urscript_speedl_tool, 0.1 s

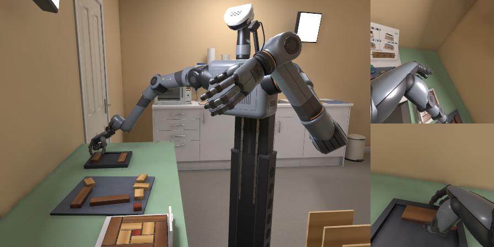R -513 479 1481, 1 87 -49, -99 7 9, 28, tips 16 17 123, 26 78 125, 6 44 66, -13 42 59. L 66 55 685, -83 44 34, 20 -35 92, 96, tips 17 13 122, 29 -106 123, 6 -107 125, -18 -107 121. Base. Camera 524, 0 20 98, 100 0 0

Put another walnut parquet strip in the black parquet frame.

speedl(in_tool([0.161, -0.048, 0.039, -0.05, 0.12, -0.03]), a=5) # right
rq_move(178) # right
set_thumb([0.000, 0.000, 0.000]) # right
set_index([0.000, 0.000, 0.000]) # right
set_middle([0.000, 0.003, 0.019]) # right
set_ring([0.001, 0.000, 0.009]) # right
speedl(in_tool([0.000, 0.000, 0.000, 0.00, 0.00, 0.00]), a=5) # left
rq_move(0) # left
set_thumb([0.000, 0.000, 0.000]) # left
set_index([0.000, 0.000, 0.000]) # left
set_middle([0.000, 0.000, 0.000]) # left
set_ring([0.000, 0.000, 0.000]) # left
set_base([0.000, 0.000, 0.00])
